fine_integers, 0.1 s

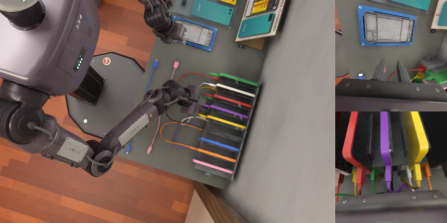R 521 17 36, 67 1 -75, 1 -100 0, 8. L 338 224 98, 40 1 -92, 92 0 40, 28. Base. Camera 428 -171 1334, -4 10 -99, 95 31 0
52054,1651,3622,-29326,-233,-11203,782,33795,22374,9771,19961,19953,4270,2785,0,0,0

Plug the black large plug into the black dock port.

52007,1678,3626,-29302,-209,-11159,0,33817,22376,9755,19960,19947,4274,2785,-35,-2,-2
